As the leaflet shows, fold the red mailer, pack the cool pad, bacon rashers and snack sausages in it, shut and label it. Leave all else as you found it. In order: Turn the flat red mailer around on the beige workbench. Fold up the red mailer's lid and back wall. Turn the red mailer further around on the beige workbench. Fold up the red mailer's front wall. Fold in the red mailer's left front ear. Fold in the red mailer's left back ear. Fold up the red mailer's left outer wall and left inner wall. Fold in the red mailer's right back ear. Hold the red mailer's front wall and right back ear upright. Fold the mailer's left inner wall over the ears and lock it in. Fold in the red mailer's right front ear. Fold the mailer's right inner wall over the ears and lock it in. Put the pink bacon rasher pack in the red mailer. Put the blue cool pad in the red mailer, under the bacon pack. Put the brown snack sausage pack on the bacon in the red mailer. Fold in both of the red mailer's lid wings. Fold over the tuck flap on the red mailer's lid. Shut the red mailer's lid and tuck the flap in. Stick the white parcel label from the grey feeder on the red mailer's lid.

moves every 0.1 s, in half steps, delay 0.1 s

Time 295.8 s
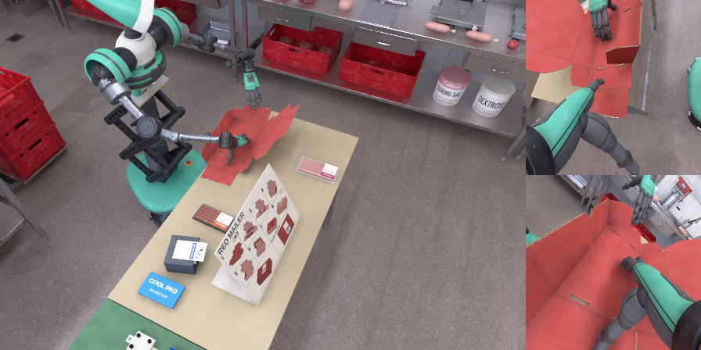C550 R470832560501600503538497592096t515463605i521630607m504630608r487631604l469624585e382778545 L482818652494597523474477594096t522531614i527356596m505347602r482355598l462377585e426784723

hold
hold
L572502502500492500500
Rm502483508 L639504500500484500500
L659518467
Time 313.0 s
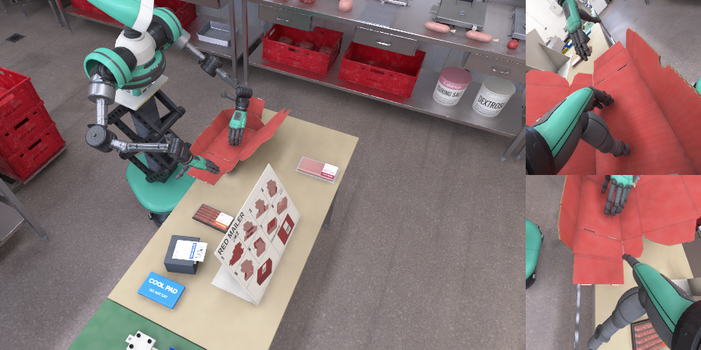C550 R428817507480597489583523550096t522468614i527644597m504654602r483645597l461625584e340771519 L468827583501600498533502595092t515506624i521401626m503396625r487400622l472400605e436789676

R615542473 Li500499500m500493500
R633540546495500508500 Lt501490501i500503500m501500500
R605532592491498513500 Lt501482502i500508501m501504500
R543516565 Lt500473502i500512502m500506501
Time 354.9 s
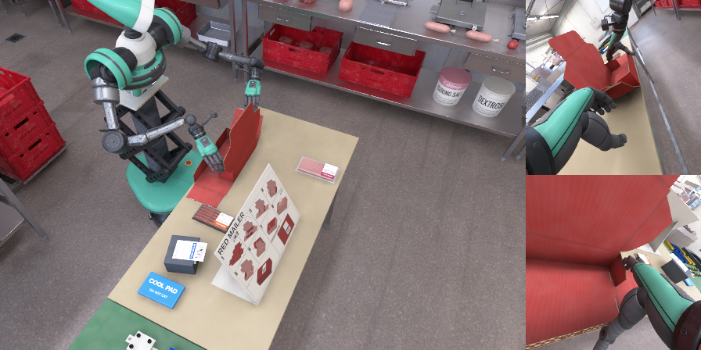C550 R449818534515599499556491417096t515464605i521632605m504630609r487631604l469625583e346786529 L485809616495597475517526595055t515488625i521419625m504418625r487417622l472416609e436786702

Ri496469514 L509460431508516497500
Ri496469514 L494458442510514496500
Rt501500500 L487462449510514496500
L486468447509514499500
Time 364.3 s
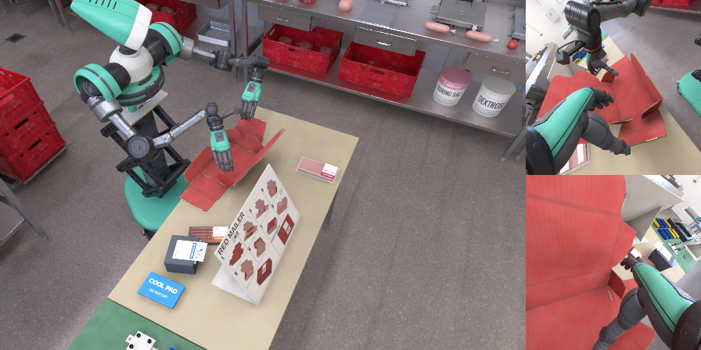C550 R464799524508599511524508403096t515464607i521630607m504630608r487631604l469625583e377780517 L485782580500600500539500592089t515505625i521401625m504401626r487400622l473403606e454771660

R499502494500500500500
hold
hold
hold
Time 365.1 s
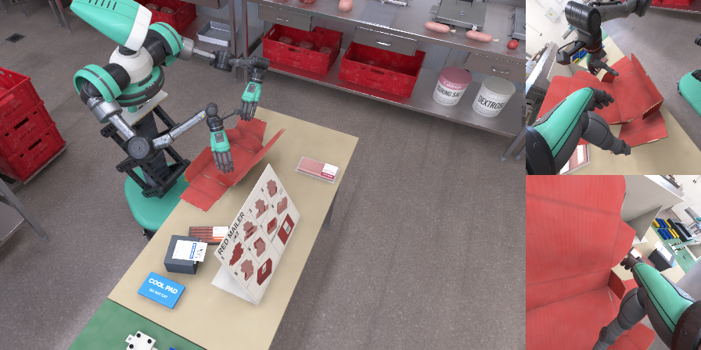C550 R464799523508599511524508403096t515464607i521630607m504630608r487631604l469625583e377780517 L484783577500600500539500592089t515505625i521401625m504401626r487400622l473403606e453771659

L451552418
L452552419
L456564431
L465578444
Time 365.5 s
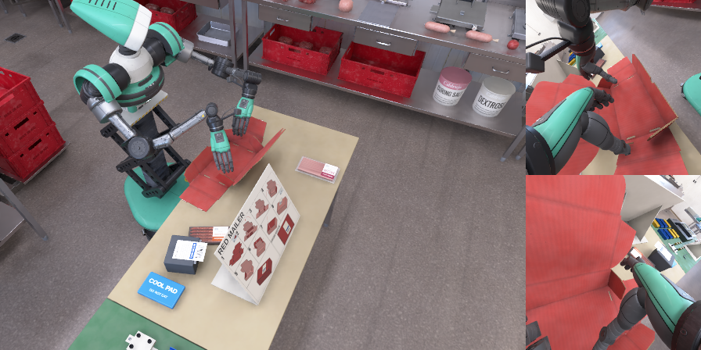C550 R464799523508599511524508403096t515464607i521630607m504630608r487631604l469625583e377780517 L474795561500600501539499592089t515505625i521401625m504401626r487400622l473403606e451777650

L475588459
R500500500 L482590471
R499510498 L486586481
R495522496 L490578488
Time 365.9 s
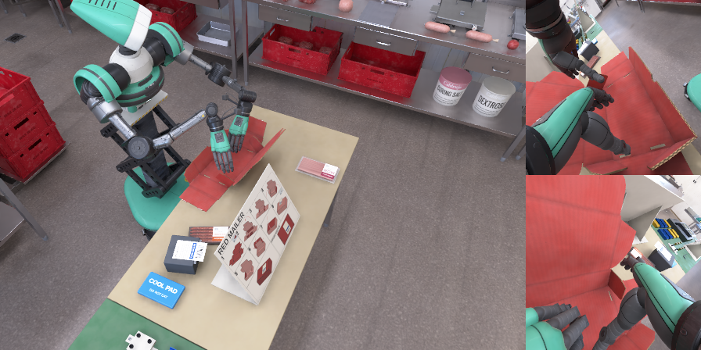C550 R464800523508599511524508403096t515464607i521630607m504630608r487631604l469625583e377780517 L470813554500600501539500592089t515505625i521401625m504401626r487400622l473403606e446783647

R495526496 L494572490
R496520498 L495568492
R499510498 L495544496
L500516500
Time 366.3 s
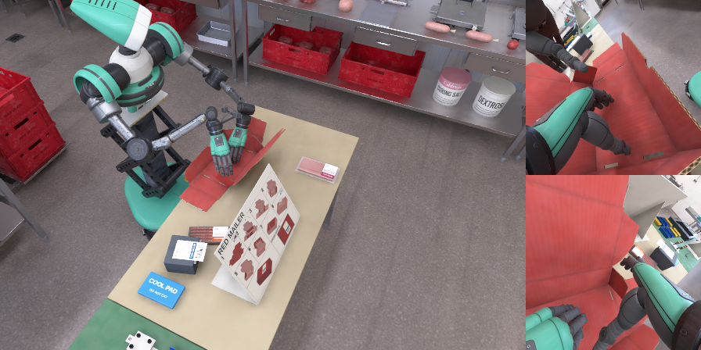C550 R463804522508599511524508403096t515464607i521630607m504630608r487631604l469625583e375782517 L469826552500600500540500592089t515505625i521401625m504401626r487400622l473403606e443787646

hold
hold
L498502501
L500514500
L500528500
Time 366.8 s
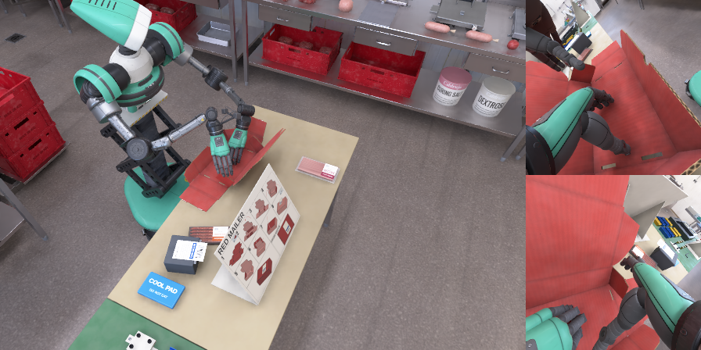C550 R463804522508599511524508403096t515464607i521630607m504630608r487631604l469625583e375782517 L469827552500600500539500592089t515505625i521401625m504401626r487400622l473403606e443788647

L498530501m500499500
L499532503
R503504498501500502500 Lt500499500
Lm499496501
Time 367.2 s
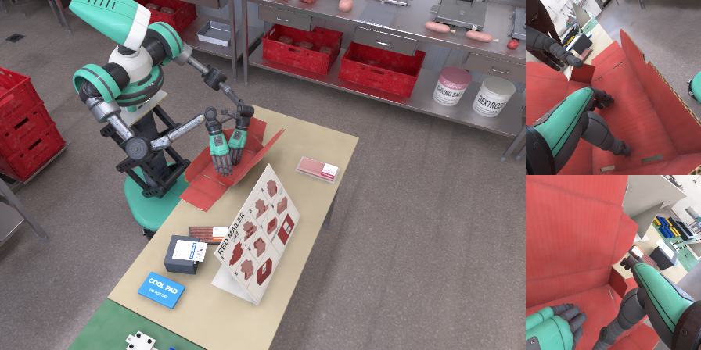C550 R463804523509599511524508403096t515464607i521630607m504630608r487631604l469625583e375782517 L469827551501600498539501592090t515507624i521401625m504403624r487400622l473403606e443788646

hold
Lt500497500m499495502
R503502498
R502516499 L500536504t500497501m499494502
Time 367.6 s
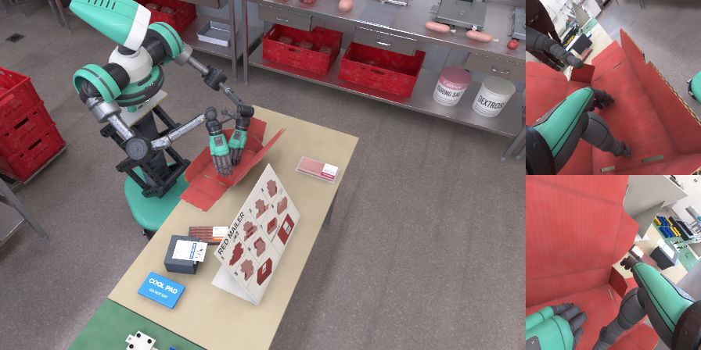C550 R463804523508599511524509403096t515464607i521630607m504630608r487631604l469625583e375782517 L469827551501600498539501592090t515507624i521401625m504403624r487400622l473403606e443788646

R499530498 Lt500496501
R496532500 L500538504m499493502
R494526501
R483524511 Lt500495501m498492502
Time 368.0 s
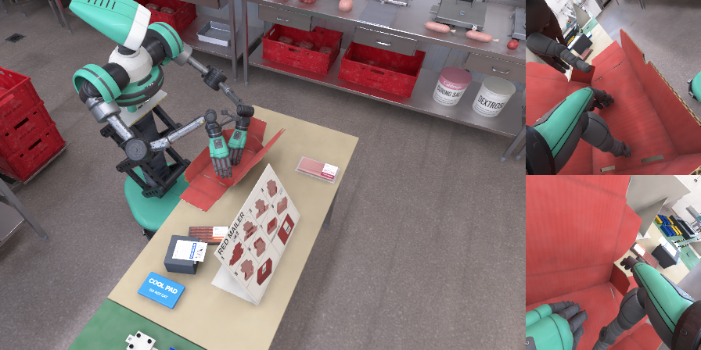C550 R461809523508599511524509403096t515464607i521630607m504630608r487631604l469625583e373784517 L469827551501600498539502592090t515507624i521401625m505403625r487400622l472402606e443788646

R473522517
R469520519 Lt500495501m498491502
R472520515
R475524513i499498502 Lt500495501
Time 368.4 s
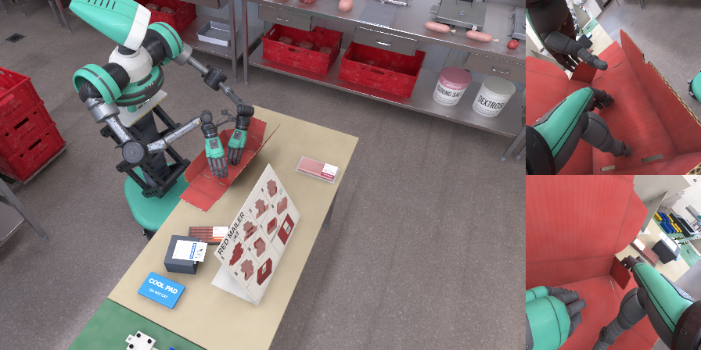C550 R456812527509599510524508403096t515464607i522632605m504631608r487631604l469625583e368788517 L469827552501600498539502592090t515507624i521401625m504402625r487400622l472402606e443788647

R479528511i499496503 Lt500495502m498491501
R488524507 Lm498490501
Ri499494505 Lt500495501m498490500
Ri499493505
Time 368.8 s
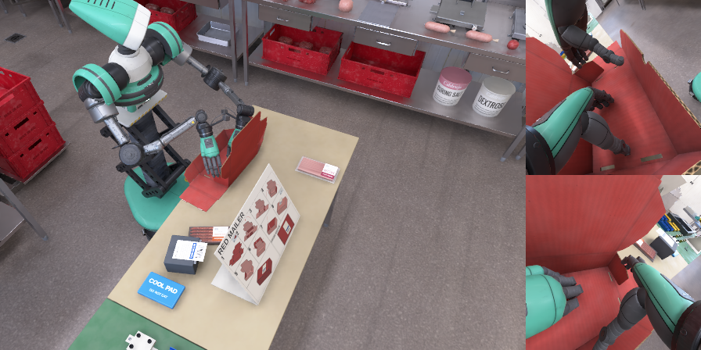C550 R451814529510599508524506403096t515464607i521633604m503631608r487631604l469625583e366790517 L468827552501600497539502592089t514505625i521401625m504402626r487400622l472402606e443788647

Ri499493506 Lt501497501i500502501m500497500
Ri500492506m501498501 Lt501491502i500505501m500501500
Lt501489502i500506501m500502500
Ri501492506 Lt501489502
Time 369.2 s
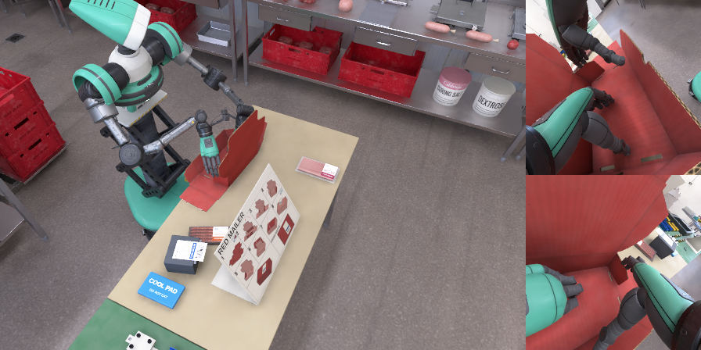C550 R451814529510599508524505403096t515464607i520632605m503631608r487631604l469625583e366790517 L468827552501600498539502592088t514506625i521403626m504403624r487400622l472402606e443788646

R501514494508494505500i501492506e492498491 Lt501490502i500503500
R494516494508484505500i501492506e478498481 L502540503t501492501i500502500m500500501
R487516491508474505500i501492506m501499501 Lt501494501i500501500
R487516491508470505500 Lt500495501m500499501
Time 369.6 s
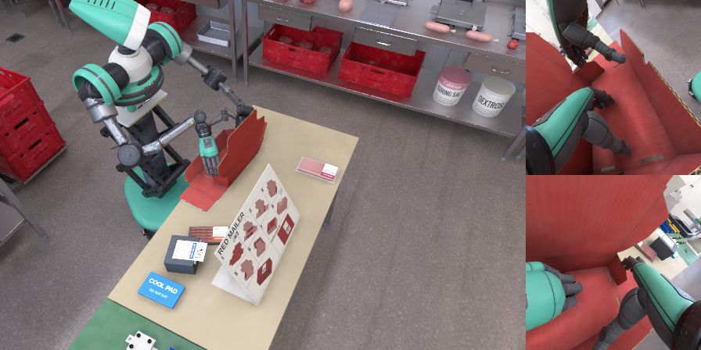C550 R450814529509599508530505405096t515464607i520631606m504630608r487631604l469625583e362790513 L468827551501600498539501592089t515507624i521403626m504403624r487400622l472402606e443788646

R487514491508470505500i502492506m500501500 Li500500501
R487514491508470505500i503491506 Lt501496501i500499500m500498501
R486514492509470506500
R486516492507470507500 Lt501497500
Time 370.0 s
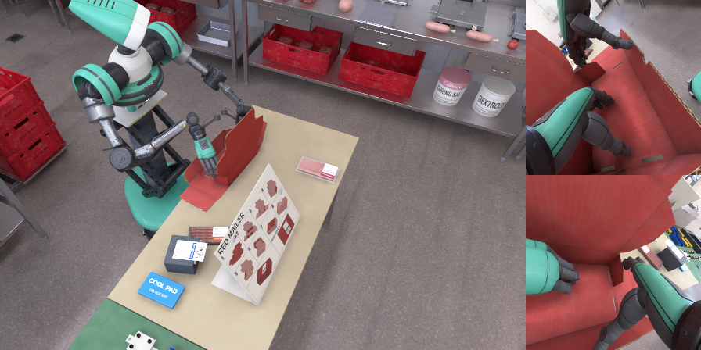C550 R446814527508599509548505412096t515464607i520630607m504630609r487631604l469625583e355789508 L468827552501600498539501592089t515507624i521403626m504403624r487400622l472402606e443788646

R490518495503476505500i503492505
R496522498498486501500 Lt500497501
R503524501496496498500
R504524502495498496500 Li500498500
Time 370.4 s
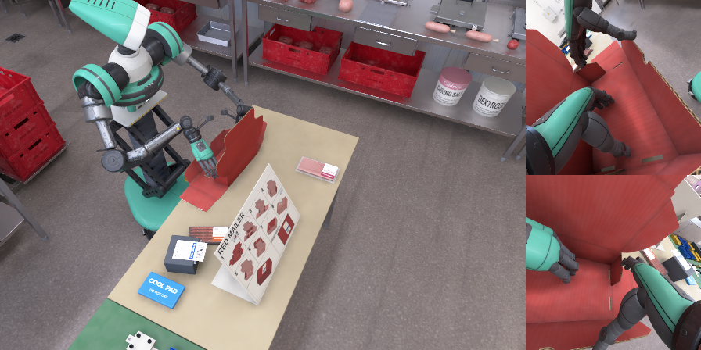C550 R443815526508599507559501419096t515464607i521631606m504630609r487631604l469625583e350789506 L468827551501600498539501592089t515508624i521403626m504403624r487400622l472402606e443788646

R508522502496502498500
R513522501497512499500i501492505
R521522503498520501500
R524522504497524502500t505501502 Lt501496500i500499499
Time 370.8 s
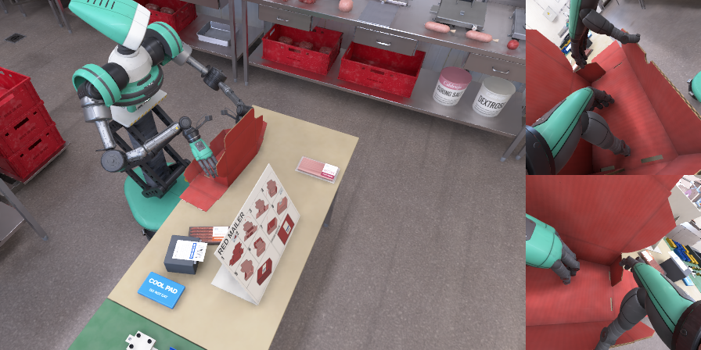C550 R444816527512599503555496416096t510463605i524628608m504630609r487631604l469625583e352791508 L468827552501600498539501592089t514507624i521403626m504403624r487400622l472402606e443788646

R523524502496522500500t508501502i499494503
Rt511501503i498495503 L502542503
R514526496t514501502i498496502 L502542503504500502500t501496501
R511526495494506499500t516501503i498497502
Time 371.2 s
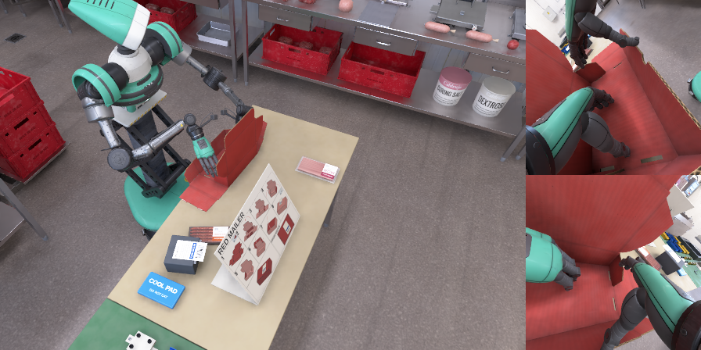C550 R446815529511599503547498412096t506463604i523627609m504630609r487631604l469625583e355791511 L468827551501600498539501592090t514508623i521402625m504403624r487400622l472402606e443788646

Rt517502503i498497502 Lt501496501
Rt518502503i498498502
Rt517503503i498498501
Ri498498501 Lt501497501
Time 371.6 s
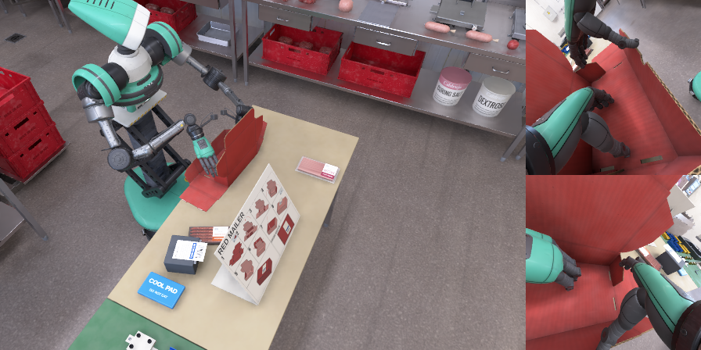C550 R446815529511599504547498412096t515462605i522628609m504630609r487631604l469625583e355791511 L468827552502600498539501592090t514508624i521402625m504403624r487400622l472402606e443788646

Rt512504503i498499500
hold
Rt509505503
Rt508505504i499499501
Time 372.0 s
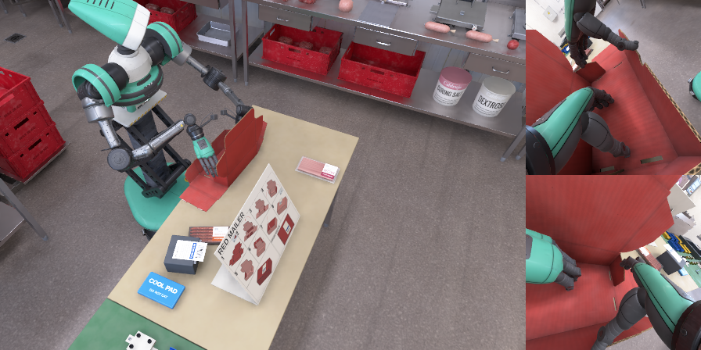C550 R446815529511599504547498412096t519462605i520628608m504631609r487631604l469625583e355791511 L468827551502600498539501592090t514508624i521403625m504403624r487400622l472402606e443788646

R511526495t506505504i499500500
R515524493497508502500i500500501m500500499
R518520491499508503500t505506504i501500500
R521520492500510504500t504506504
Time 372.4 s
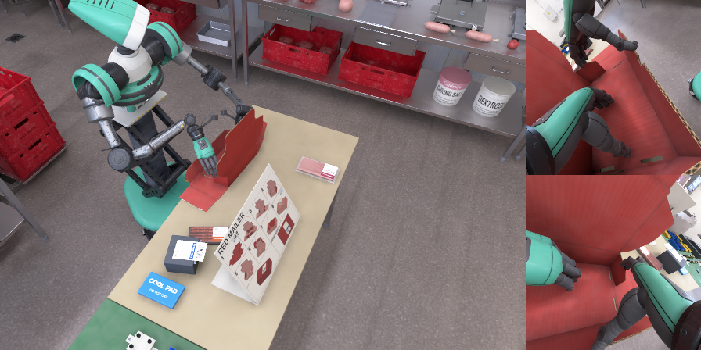C550 R446815528511599505546500411096t520462605i520630607m503632607r487631604l469625583e356791511 L468827551502600498539501592090t514508624i521403625m504403624r487400622l472402606e443788646

R520518494500512504500t502506504m501498501
R518520496500512504500t501506504
R517520497500510504500t500506504i501497502e515498505
R514520496t496501501m502497502
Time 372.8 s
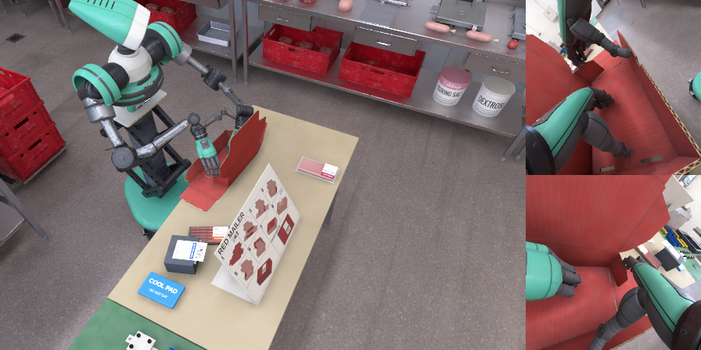C550 R449815528510599504540500408096t521467608i520632605m503632606r487631604l469625583e360791513 L468827551501600498539501592090t514508624i521402625m504403624r487400622l472402606e443788646

Rt495497499
Rt496496498i501495504m502496503
Rt497497498m502496503
Rm502496503
